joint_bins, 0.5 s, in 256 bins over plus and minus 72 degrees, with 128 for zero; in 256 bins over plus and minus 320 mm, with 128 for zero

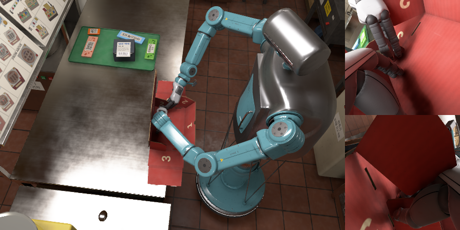R joints 80 40 -123 96 105 9 -73, 481 -102 872, 57 17 -81, -4 98 18, 0, tips 11 42 124, 22 54 126, 4 54 125. L joints 50 14 -60 70 68 -56 -58, 504 -3 866, 22 -2 -98, 2 100 -2, 96, tips 17 9 123, 20 -100 126, 4 -106 125. Torso joints 381. Base. Camera 407 751 2115, 2 -54 -84, -99 -11 4

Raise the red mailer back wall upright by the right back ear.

128 128 127 128 129 129 127 0 128 128 128 128 128 128 128 128 128 126 136 128 147 118 126 149 239 128 128 128 128 128 128 128 128 128 128 128 128 128
